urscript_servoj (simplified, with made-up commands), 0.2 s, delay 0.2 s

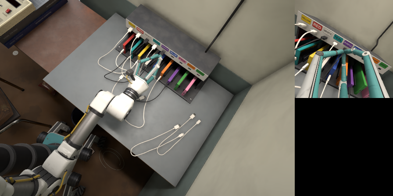R joints -8 0 14 107 5 -12 87, 608 -425 144, 97 -22 -7, -22 -97 0, 1, tips 0 -7 199, 5 3 199, -6 3 199. Torso joints 465. Base. Camera 180 -464 841, 32 3 -95, 33 -94 8
servoj([-0.1473, 0.0004, 0.2441, 1.8648, 0.0923, -0.2140, 1.5151])
rq_move(254)
set_thumb([0.000, -0.007, 0.199])
set_index([0.005, 0.003, 0.199])
set_middle([-0.006, 0.003, 0.199])
set_torso([0.465])
set_base([0.000, 0.000, 0.0000])

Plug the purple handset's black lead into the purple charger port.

servoj([-0.1267, 0.0117, 0.2460, 1.8488, 0.0983, -0.2183, 1.5161])
rq_move(255)
set_index([0.003, 0.002, 0.198])
set_middle([-0.004, 0.002, 0.198])
